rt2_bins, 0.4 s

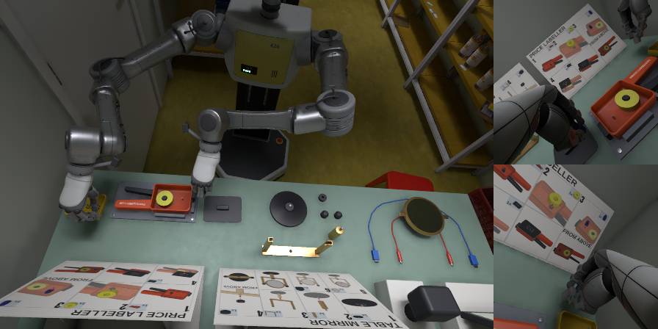R 807 -411 923, 8 -1 -100, 99 -12 8, 5, tips 17 38 134, 27 61 136, 7 58 135, -11 47 60. L 661 -111 921, 8 2 -100, -100 2 -8, 9, tips 16 -36 134, 26 -59 135, 7 -62 135, -11 -47 60. Base. Camera 1022 28 1731, -51 -1 -86, -16 98 8

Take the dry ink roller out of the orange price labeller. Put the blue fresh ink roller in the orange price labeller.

0 128 128 128 128 128 128 254 128 128 128 128 128 128 128 129 128 128 128 128 140 73 112 127 127 91 255 128 128 128 128 128 128 128 128 128 128 128 128 128 128 128
